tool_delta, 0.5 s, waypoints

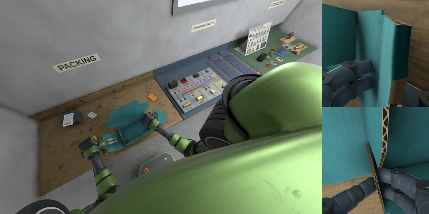R -115 862 387, -39 86 32, -82 -17 -55, 0, tips 0 -5 141, 12 7 143, -12 10 145. L -365 888 183, 52 76 39, -66 65 -38, 1, tips 0 8 142, 12 -11 145, -12 -9 144. Base. Camera 919, 0 87 50, 100 0 0

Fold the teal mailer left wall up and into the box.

R502499503500501500500t500520489i500479487m500480490 L499469495476501500499t500479488i500522489m500521489 B500500500
